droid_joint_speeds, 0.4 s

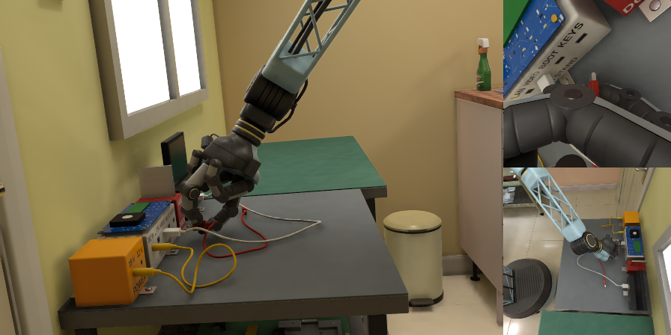R joints -17 82 -49 90 130 48 52, 897 -177 842, 61 5 -79, -70 -44 -56, 3, tips 0 -6 164, 30 -54 60, 0 20 174, -30 -55 59. Torso joints 679. Camera 1006 783 1126, -22 -96 -20, -97 24 -10

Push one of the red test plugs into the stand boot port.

[-0.23, 0.04, -0.15, -0.06, -0.70, -0.50, 0.42, 1.00, 0.000, 0.000, 0.000, 0.000, 0.000, 0.000, 0.000, 0.000, 0.000, 0.000, 0.000, 0.000, 0.000]
